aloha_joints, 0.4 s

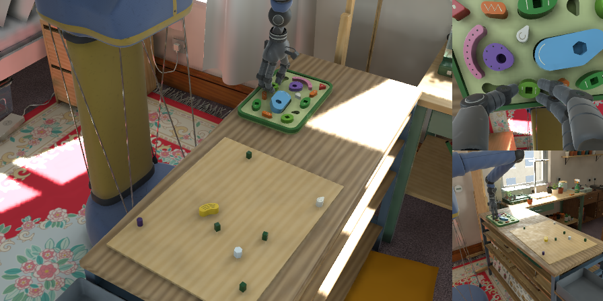R joints 98 -6 -117 110 -61 -1 -62, 496 208 37, -2 -1 -100, -6 -100 1, 34, tips 0 -29 176, 15 28 177, -15 28 178. Torso joints 788. Base. Camera 1455 -1329 1185, -47 62 -63, 79 61 1
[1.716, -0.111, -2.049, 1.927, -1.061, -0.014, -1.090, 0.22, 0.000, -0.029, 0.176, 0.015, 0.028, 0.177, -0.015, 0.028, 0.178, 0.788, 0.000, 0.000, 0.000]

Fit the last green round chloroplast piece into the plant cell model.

[1.715, -0.111, -2.051, 1.927, -1.062, -0.015, -1.090, 0.28, 0.000, -0.033, 0.176, 0.015, 0.032, 0.178, -0.015, 0.032, 0.178, 0.788, 0.000, 0.000, 0.000]
